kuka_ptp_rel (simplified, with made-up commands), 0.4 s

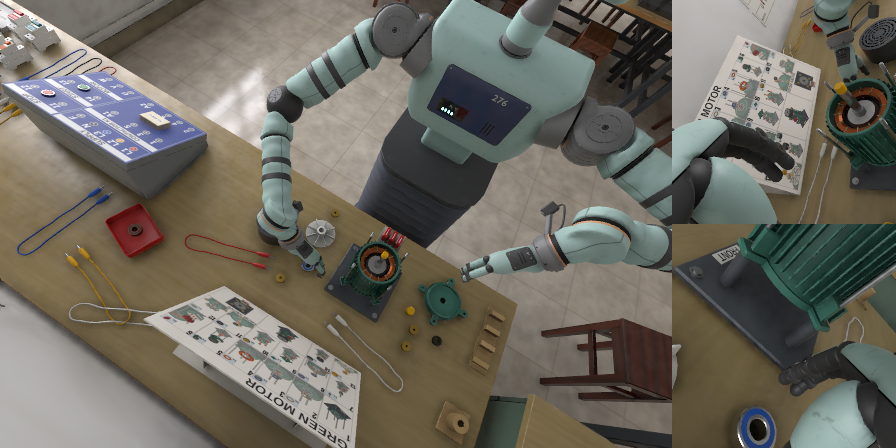R joints 42 42 -50 79 107 -67 -42, 471 -153 810, 0 0 -100, 10 99 0, 77, tips 13 -5 105, 20 84 106, 6 84 105. L joints 61 84 -48 135 101 -67 44, 383 180 1088, -1 0 -100, -71 71 0, 54, tips 13 -6 104, 20 -72 105, 6 -73 105. Torso joints 305. Base. Camera 748 -42 1659, -44 -12 -89, -52 84 15

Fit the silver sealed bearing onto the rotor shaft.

R: PTP_REL {A1 -0.56, A2 -1.49, A3 -0.05, A4 -2.24, A5 -0.55, A6 0.71, A7 -1.90}
R: GRIP(56.0)
R: SET_thumb({thumb_x 0.0, thumb_y 11.6, thumb_z 0.1})
R: SET_index({index_x 0.0, index_y -10.1, index_z -0.4})
R: SET_middle({middle_x 0.0, middle_y -12.2, middle_z 0.0})
L: GRIP(54.5)
